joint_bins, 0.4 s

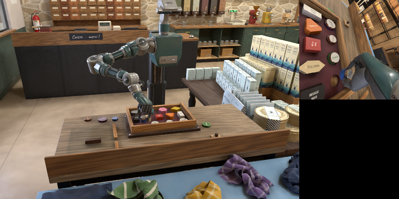R joints 42 72 -52 111 65 -47 -10, 528 -278 86, 19 -18 -96, 73 68 1, 19, tips 16 24 124, 16 70 125, 7 45 63, -10 43 56, -22 41 51. Torso joints 743. Base. Camera 1646 -576 699, -88 26 -40, 28 96 1

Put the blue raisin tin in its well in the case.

118 133 124 120 140 146 107 8 128 128 128 128 128 128 128 128 128 128 128 128 128 128 128 128 128 128 128
